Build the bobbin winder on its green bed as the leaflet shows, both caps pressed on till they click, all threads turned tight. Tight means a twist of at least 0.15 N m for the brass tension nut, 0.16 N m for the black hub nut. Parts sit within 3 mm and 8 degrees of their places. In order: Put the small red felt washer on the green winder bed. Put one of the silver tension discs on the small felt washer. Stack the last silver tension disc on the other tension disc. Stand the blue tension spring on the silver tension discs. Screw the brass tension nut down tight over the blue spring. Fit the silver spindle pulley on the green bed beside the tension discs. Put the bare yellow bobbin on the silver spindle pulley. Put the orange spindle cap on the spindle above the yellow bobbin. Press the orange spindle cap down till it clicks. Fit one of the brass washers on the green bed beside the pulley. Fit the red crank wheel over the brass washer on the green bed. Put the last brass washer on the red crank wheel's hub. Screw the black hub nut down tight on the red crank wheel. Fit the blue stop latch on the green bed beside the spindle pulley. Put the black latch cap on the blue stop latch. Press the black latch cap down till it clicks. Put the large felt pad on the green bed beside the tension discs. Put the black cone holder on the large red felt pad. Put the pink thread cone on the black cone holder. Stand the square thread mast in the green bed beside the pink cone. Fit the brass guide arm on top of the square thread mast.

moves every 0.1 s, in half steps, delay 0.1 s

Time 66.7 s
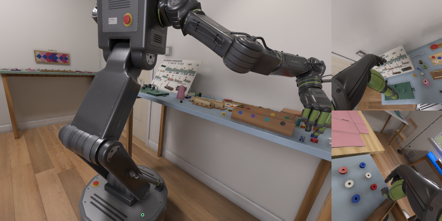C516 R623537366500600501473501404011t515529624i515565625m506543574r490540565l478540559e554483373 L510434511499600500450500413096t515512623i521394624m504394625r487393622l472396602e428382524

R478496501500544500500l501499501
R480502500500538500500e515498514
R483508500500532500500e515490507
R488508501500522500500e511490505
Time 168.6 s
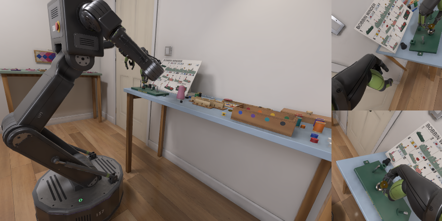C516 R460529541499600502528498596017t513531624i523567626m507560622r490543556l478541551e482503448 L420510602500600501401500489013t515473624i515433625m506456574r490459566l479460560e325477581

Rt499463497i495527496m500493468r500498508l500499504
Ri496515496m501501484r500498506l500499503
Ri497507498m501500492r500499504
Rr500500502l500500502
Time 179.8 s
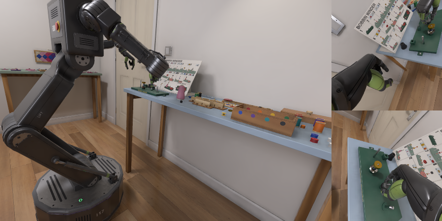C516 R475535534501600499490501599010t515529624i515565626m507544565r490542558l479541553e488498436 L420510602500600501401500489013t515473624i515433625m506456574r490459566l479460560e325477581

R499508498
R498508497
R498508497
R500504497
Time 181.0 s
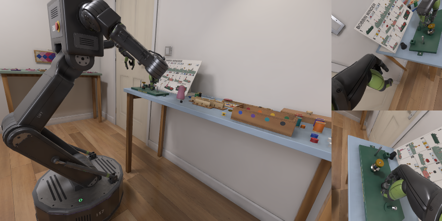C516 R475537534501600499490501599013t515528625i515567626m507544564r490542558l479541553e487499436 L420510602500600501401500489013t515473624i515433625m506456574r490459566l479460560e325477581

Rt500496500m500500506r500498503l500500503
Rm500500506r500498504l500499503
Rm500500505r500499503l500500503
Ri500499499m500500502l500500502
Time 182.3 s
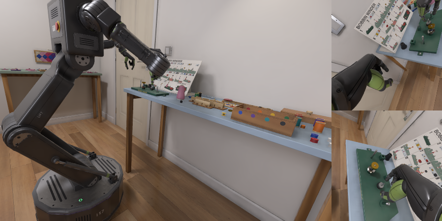C516 R476528531501600499495501600020t515522624i515571625m507544574r490540566l479539559e490496434 L420510602500600501401500489013t515473624i515433625m506456574r490459566l479460560e325477581

R554494394501546502500
R556498397501548502500
R557500405500550500500
R557500409500550500500
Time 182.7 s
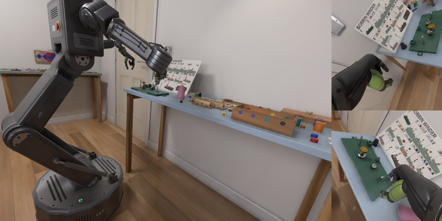C516 R488526510500600499528501596020t515522624i515571625m507544574r490540566l479539559e490491412 L420509602500600501401500489013t515473624i515433625m506456574r490459566l479460560e325477581

R557502414500550500500
R558502416500550500500
R557500419498550501500e493446446
R558500421498548501500
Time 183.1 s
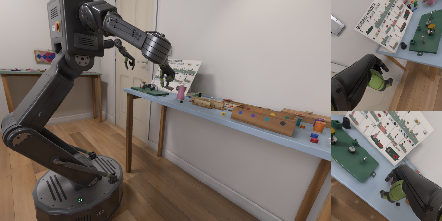C516 R501527492499600500562501578020t515522624i515571625m507544574r490540566l479539559e487482395 L420509602500600501401500489013t515473624i515433625m506456574r490459566l479460560e325477581

R560500422500548500500
R559500425499550498500
R560500427499550498500
R562500428500550500500
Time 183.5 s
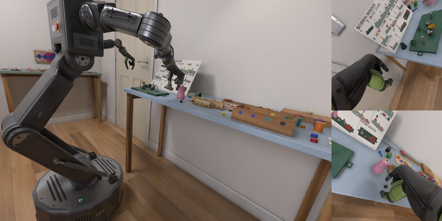C516 R514527475499600499587501550020t515522624i515571625m507544574r490540566l479539559e486470386 L420509602500600501401500489013t515473624i515433625m506456574r490459566l479460560e325477581

R563500427500550500500
R566500427500550500500
R567498429500550500500
R568498431499550498500
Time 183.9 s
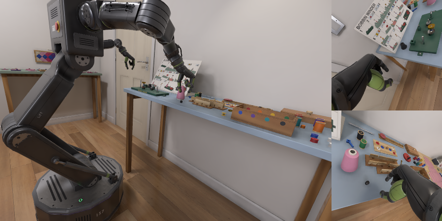C516 R529528459498600500599502514020t515522624i515571625m507544574r490540566l479539559e484462383 L420509602500600501401500489013t515473624i515433625m506456574r490459566l479460560e325477581

R571500431499550498500
R575500433500550500500
R579500432500550500500
R583502430499548498500
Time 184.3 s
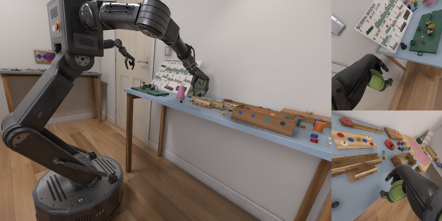C516 R545528445498600501597502476020t515522624i515571625m507544574r490540566l479539559e485464384 L420509602500600501401500489013t515473624i515433625m506456574r490459566l479460560e325477581

R584508432499546498500
R580516437499544498500
R567524449499538498500
R550532464498530497500
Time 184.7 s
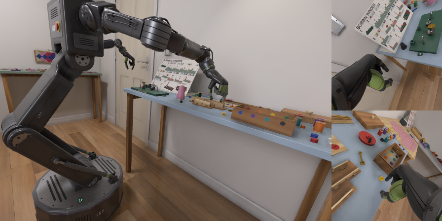C516 R564531430498600502582503443020t515522624i515571625m507544574r490540566l479539559e488475391 L420509602500600501401500489013t515473624i515433625m506456574r490459566l479460560e325477581

R529534479498520497500
R511530492499512498500
R502518499
R498506501
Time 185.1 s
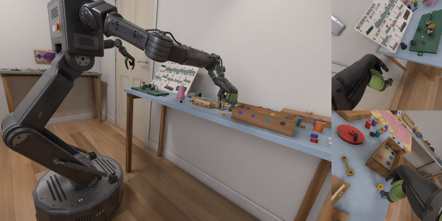C516 R572538425498600502572503431020t515522624i515571625m507544574r490540566l479539559e490482400 L420509602500600501401500489013t515473624i515433625m506456574r490459566l479460560e325477581

R497500500499500498500
hold
hold
hold
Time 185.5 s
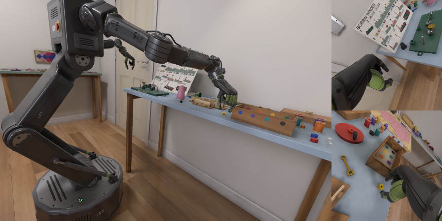C516 R572540425499600501571502429020t515522624i515571625m507544574r490540566l479539559e490482400 L420509602500600501401500489013t515473624i515433625m506456574r490459566l479460560e325477581

hold
hold
R497496502
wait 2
R497496500
hold
R497498500t500501500
R497504500t500505499i500497500m500500499
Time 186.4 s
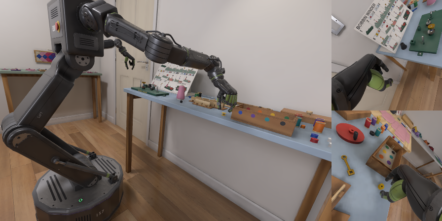C516 R572540425499600501571502430020t515522624i515571625m507544574r490540566l479539559e490482400 L420509602500600501401500489013t515473624i515433625m506456574r490459566l479460560e325477581

R498512501502500499500t500502500i500498500m499500500
R498516501t500504499i500497499
R497514500t500499500i500501500
R497510500t500504500i500497500m500500499
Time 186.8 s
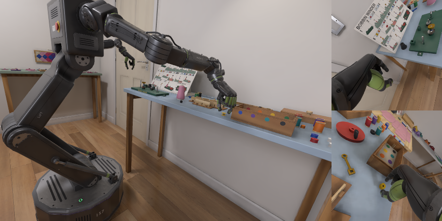C516 R572542425499600502571502430015t515526624i515569625m506543574r490540566l479539559e489483401 L420509602500600501401500489013t515473624i515433625m506456574r490459566l479460560e325477581

R497506500t501508499i501492499m500500497r500500497l500500498
Rt501512497i501488497l501500497
Rt500495501i499503501m500500502r500500501l500500501
Rt499492501i498507501m500500502r500500502l500500502
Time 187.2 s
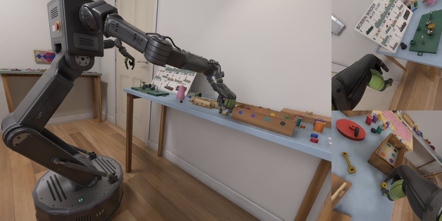C516 R572544425499600502571502430008t516531623i516564624m506543572r490540564l479539558e489484401 L420509602500600501401500489013t515473624i515433625m506456574r490459566l479460560e325477581

Rt499491501i499507501m500500502
Rt500497500i500502500r500500501
Rm500500501
Rt500506500i500496500
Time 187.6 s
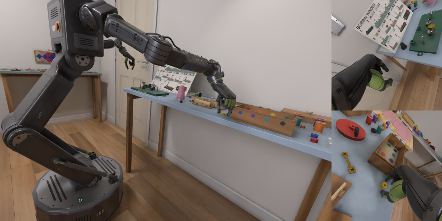C516 R572544426499600502571502430018t515524624i515569625m506543574r490540566l479539559e489484401 L420509602500600501401500489013t515473624i515433625m506456574r490459566l479460560e325477581

Rt500505500
Rt500505500i500496500
Rt500504500i500496500
Rt500504500i500496500
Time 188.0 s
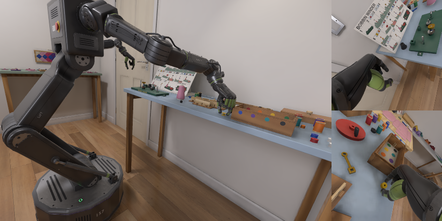C516 R572544425499600502571502430010t515529624i515565625m506543574r490540566l479539560e489484401 L420509602500600501401500489013t515473624i515433625m506456574r490459566l479460560e325477581

Rt500503500i500495500
Rt500501500i500499500
Rt501504498i501495498m500500499r500500499l500500499
Rt501509497i501491497m500500497r500500497l500500497
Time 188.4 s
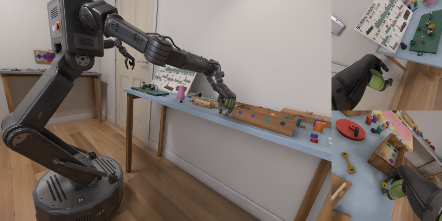C516 R572544425499600502571502430007t515531625i515563626m506543574r490540566l479539560e489484401 L420509602500600501401500489013t515473624i515433625m506456574r490459566l479460560e325477581

Rt501511497i501490497l501500497
Rm500500497r500500497
Rm500500497r500500497l501501498
Rm500500497r500500497l501500498
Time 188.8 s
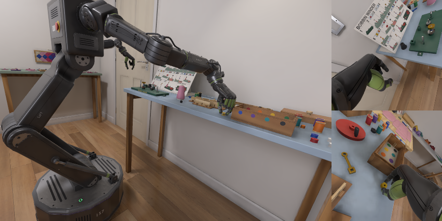C516 R572544425499600502571502430005t515532624i515562625m506544571r490540563l479539556e489484401 L420509602500600501401500489013t515473624i515433625m506456574r490459566l479460560e325477581

Rm500500497r500500497l500500498
Ri502490497m500500497r500500497l500500498
R497494500
R497480500499498498500m500500497r500501498l500501498
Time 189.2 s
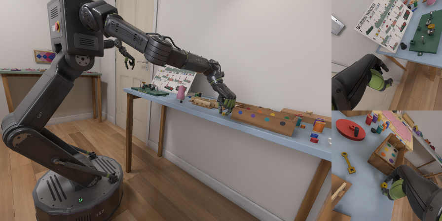C516 R572544425499600502571502430005t515532624i515562625m506544568r490540559l479540554e489484401 L420509602500600501401500489013t515473624i515433625m506456574r490459566l479460560e325477581

R496464501499496498500
R485446513500488500500m500500497r499501498e501468474
R472434530500478500500
R449440556500466500500m500501498r500501499l500501499
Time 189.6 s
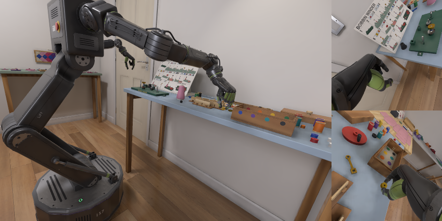C516 R570536427500600501576501435005t515532624i516562625m506544564r490541557l479541552e489480398 L420509602500600501401500489013t515473624i515433625m506456574r490459566l479460560e325477581

R429454579501458502500
R418470591501452502500
R417482597500450500500t502510497r499502499
R417490597500450500500
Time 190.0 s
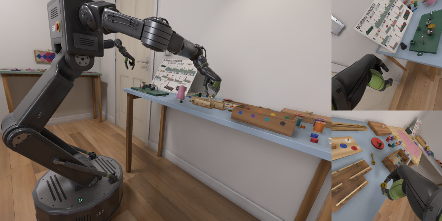C516 R555527444500600501593501462006t515532624i516562625m506545562r490542556l478542551e487473390 L420509602500600501401500489013t515473624i515433625m506456574r490459566l479460560e325477581

R418494594501450502500
R420494590501448502500
R421494589501448502500
R423494588501450502500
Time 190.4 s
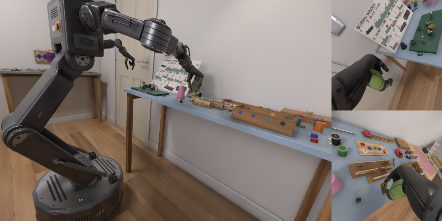C516 R537526464500600501600500500006t515532624i516562625m506545562r490543556l478542551e487475390 L420509602500600501401500489013t515473624i515433625m506456574r490459566l479460560e325477581

R425494587500450500500e508522524
R426492586500450500500
R423494585501450502500
R423494585501450502500
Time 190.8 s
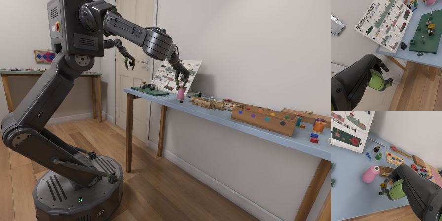C516 R523525481499600500595501533006t515532624i516562625m506545562r490543556l478542551e488480396 L420509602500600501401500489013t515473624i515433625m506456574r490459566l479460560e325477581

R425494587500450500500
R423492588502450499500
R420494590503450500500
R416494593501450502500
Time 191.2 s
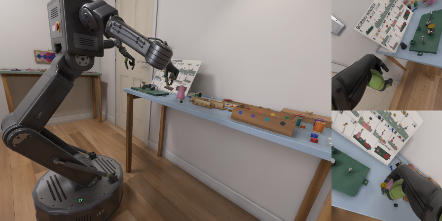C516 R504523502499600500572500569006t515532624i516562625m506545562r490543556l478542551e490488407 L420509602500600501401500489013t515473624i515433625m506456574r490459566l479460560e325477581

R416494593500450500500e507522584
R421494589500454500500
R427496583501460502500
R437500570501468502500
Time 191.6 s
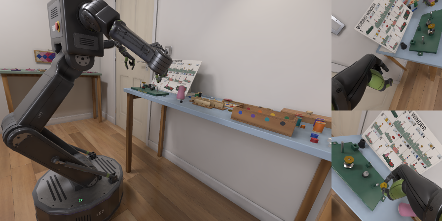C516 R486523522499600500543501590006t515532624i516562625m506545562r490543556l478542551e491493425 L420509602500600501401500489013t515473624i515433625m506456574r490459566l479460560e325477581

R448502555502476499500
R464510536502482499500
R480514520501488502500
R490512507
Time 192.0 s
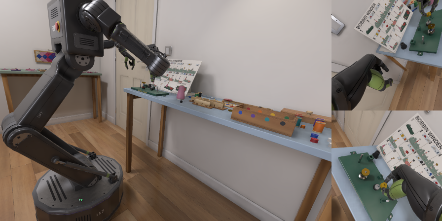C516 R476524533499600500526500597006t515532624i516562625m506545562r490543556l478542551e489496438 L420510602500600501401500489013t515473624i515433625m506456574r490459566l479460560e325477581

hold
R500500497502500499500
hold
hold
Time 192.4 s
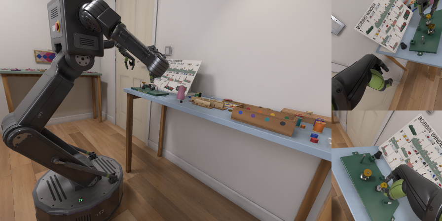C516 R475526534499600500525500597006t515532624i516562625m506545562r490543556l478542551e489497439 L420509602500600501401500489013t515473624i515433625m506456574r490459566l479460560e325477581

hold
hold
hold
R502500496
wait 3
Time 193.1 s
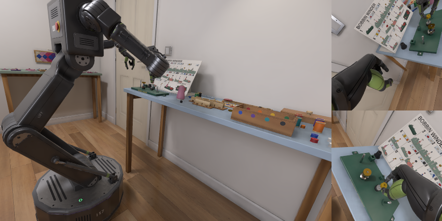C516 R475526534499600500525500597006t515532624i516562625m506545562r490543556l478542551e489497438 L420510602500600501401500489013t515473624i515433625m506456574r490459566l479460560e325477581

R500500497
R500504497499500498500
R500506497
R499506498
R499506498
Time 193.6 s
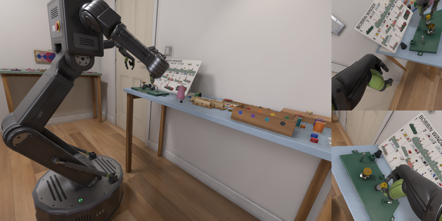C516 R476527534500600500525500597006t515532624i516562625m506545562r490543556l478542551e488498438 L420510602500600501401500489013t515473624i515433625m506456574r490459566l479460560e325477581

R498504497
R499504496
R500502497
R500504497
